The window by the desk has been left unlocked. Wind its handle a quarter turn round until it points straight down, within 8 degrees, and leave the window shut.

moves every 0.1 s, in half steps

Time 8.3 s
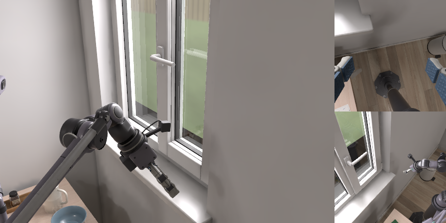C524 R498621410553584508537485409106

R500500500500500500489
R498492508506502500500
R491480518514506501482
R487470529524508503500
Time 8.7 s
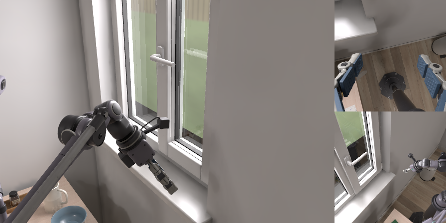C524 R497618412553584512535492407085

R484462539530512503488
R484456543534514503500
R486456545534512503489
R486456545534512503500
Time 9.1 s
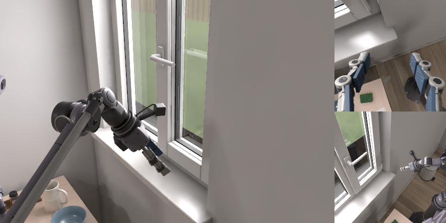C524 R494609422553580527526516405064

R486456547534512501500
R488456548534512501500
R490456548534512503500
R490456548534512503500
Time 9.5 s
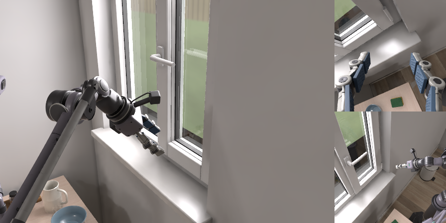C524 R491599432554573542516540410064

R490456548534512501500
R492456550534514501500
R492456550536514504500
R492456552536512504500
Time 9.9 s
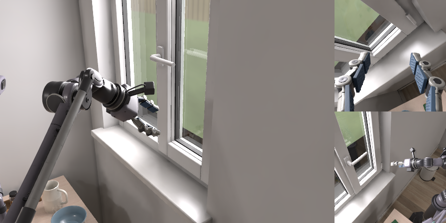C524 R489591441557563552507559420064

R494458552534512501500
R496456552534512501500
R498456552534512503500
R498458554534512503500
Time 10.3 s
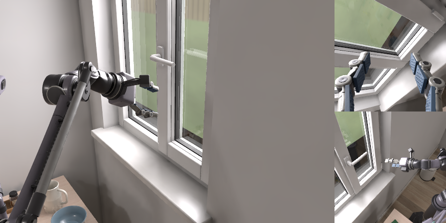C524 R488580454562549562498579439064

R498458554534514503500
R498456554536514502500
R500456554536512502500
R502458556534512503500
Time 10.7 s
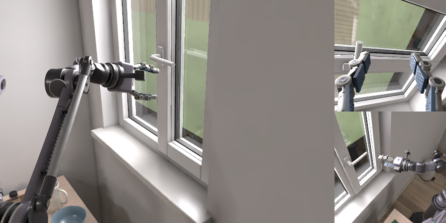C524 R488571466567534566491592462064

R503458558534512503500
R502460554532512501500
R502466546528510501500
R503474534522508501500
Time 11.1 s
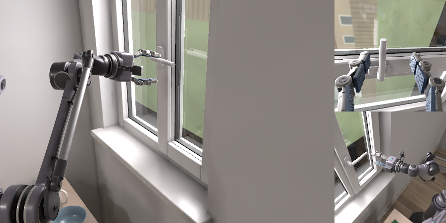C524 R488563477572521566487598484064

R503482524516506501500
R501490514
R500496506504500500500
R500500502502500500500
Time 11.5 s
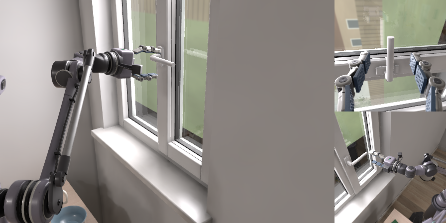C524 R488561479573517566486598490064

hold
R500500500500500500487
R512504511
R529508527500500500479
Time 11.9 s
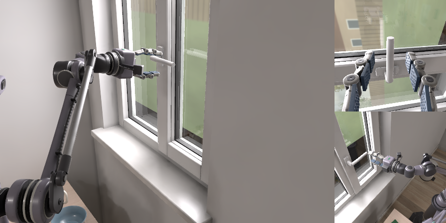C524 R490562481574517566486598490047

R544510540
R550512544
R542510538
R529506525
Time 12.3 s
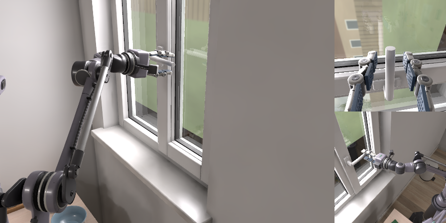C524 R499564490574517566486598490042

R515504515
hold
hold
R500498500500500500460
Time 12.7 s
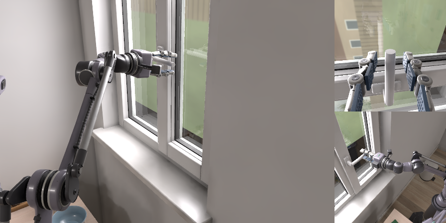C524 R501564491574517566486598490042

R500500500500500500460
R500500500500500500460
hold
hold
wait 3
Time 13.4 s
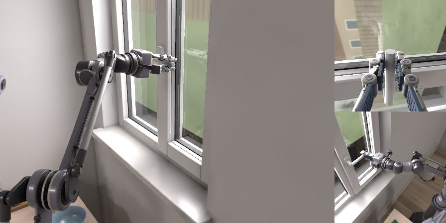C524 R501564491574517565486598490015

R500510500508500506500
R500520502517500513500
R500532504527500523500
R500542506533500529500
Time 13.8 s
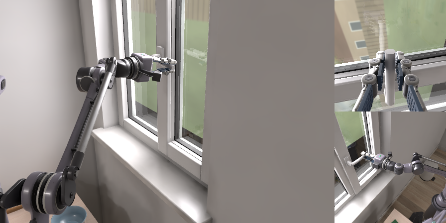C524 R501567491572514568479598501016

R498546508535500532500
R495546512535500532500
R493544514535500532500
R491544516535500532500
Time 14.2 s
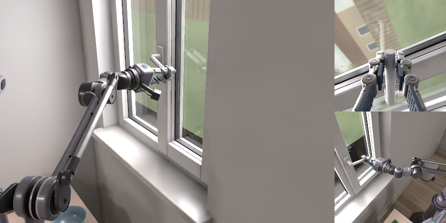C524 R500574493570510571463590524016

R489544518535498532500
R487542519535498532500
R485540523535498534500
R483538525535498534500
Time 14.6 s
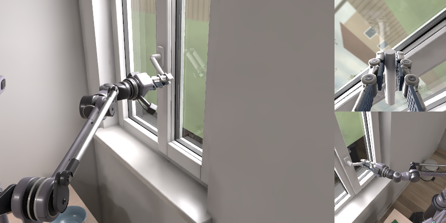C524 R497580496568505573448574543016

R481536527535498532500
R481534529535498532500
R479532531535496532500
R477530533535496532500
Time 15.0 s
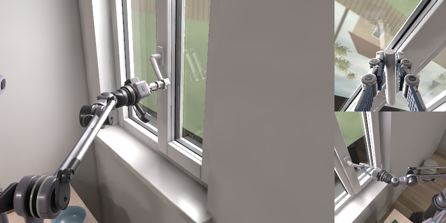C524 R495584499568501573439555557016

R474526535537496532500
R472524537537496532500
R470520539535494532500
R470518539535494532500
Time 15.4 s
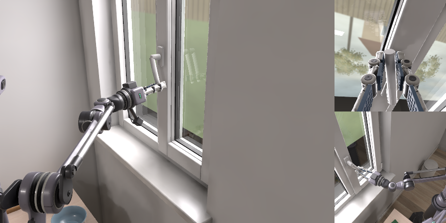C524 R491588505569495573431525567017

R468514539533494529500
R470510539531494527500
R472508535527494523500
R475504531521494519500
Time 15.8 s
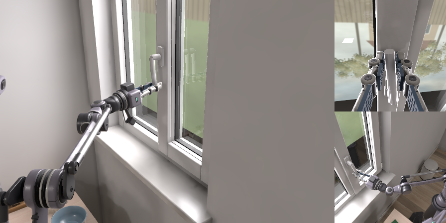C524 R487589509570491571429502570017

R479504527515494515500
R481502523512494511500
hold
R485502517506494506500
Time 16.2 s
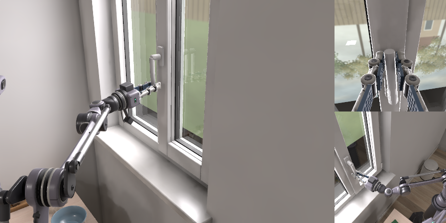C524 R487589510570490571428496570017

hold
hold
R492502508494496498530
R498502498486496491540
R496502492490496494540
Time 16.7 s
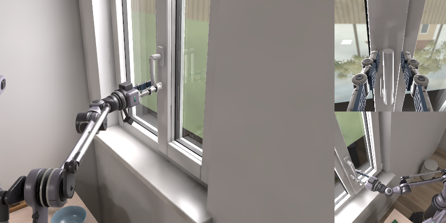C524 R486589510568492573427504569047

R495502484
R475504469
R458504450500500500500
R447506432
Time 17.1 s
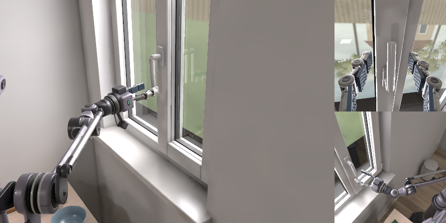C524 R481590504568492573427504568059

R445506426
R461504438
R478502459
R491500480
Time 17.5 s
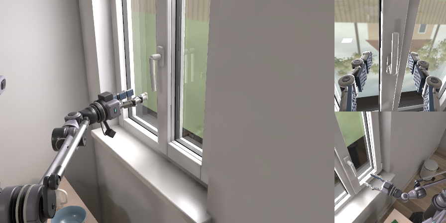C524 R472591490568492573427504568059

hold
hold
hold
hold
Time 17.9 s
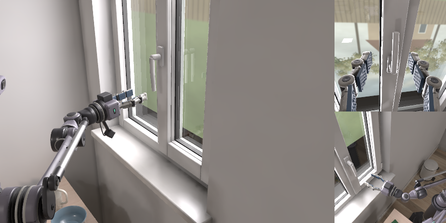C524 R472591490568492573427504568059

hold
hold
hold
hold
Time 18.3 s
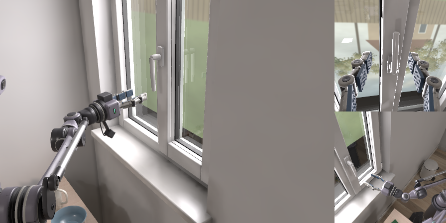C524 R472591490568492573427504568059

hold
hold
hold
hold
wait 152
done
